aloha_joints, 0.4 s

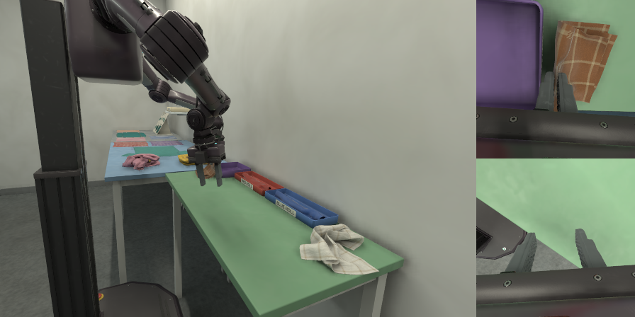R joints 26 59 -66 119 -63 -48 85, 320 -201 122, 17 0 -99, 70 -70 12, 50. L joints 41 36 -53 60 -75 -33 8, 495 283 69, -5 0 -100, -100 0 5, 4. Torso joints 870. Base. Camera 67 -926 365, 42 88 -21, 90 -43 3
[0.718, 0.620, -0.929, 1.054, -1.305, -0.582, 0.141, 0.04, 0.461, 1.022, -1.155, 2.085, -1.095, -0.844, 1.483, 0.45, 0.870, 0.000, 0.000, 0.000]

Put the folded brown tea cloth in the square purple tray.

[0.764, 0.584, -0.938, 0.977, -1.260, -0.582, 0.084, 0.05, 0.460, 1.022, -1.155, 2.086, -1.095, -0.844, 1.483, 0.45, 0.870, 0.000, 0.000, 0.000]
